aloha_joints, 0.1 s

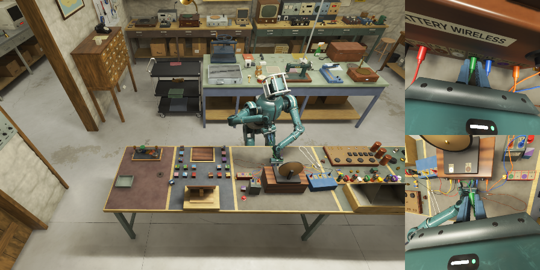R joints 113 54 -79 103 -82 91 55, 485 -221 1194, 41 18 -89, 0 -98 -20, 11. L joints 73 -7 -99 63 -142 59 73, 579 -135 850, 63 -17 -75, -27 -96 0, 15. Torso joints 394. Base. Camera 1551 -1059 2500, -69 16 -71, 25 97 -2
[1.282, -0.115, -1.724, 1.107, -2.481, 1.027, 1.272, 0.13, 1.971, 0.946, -1.386, 1.805, -1.435, 1.596, 0.955, 0.10, 0.394, 0.000, 0.000, 0.000]

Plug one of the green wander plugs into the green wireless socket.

[1.282, -0.116, -1.724, 1.106, -2.481, 1.026, 1.272, 0.20, 1.971, 0.945, -1.386, 1.804, -1.434, 1.596, 0.955, 0.00, 0.394, 0.000, 0.000, 0.000]
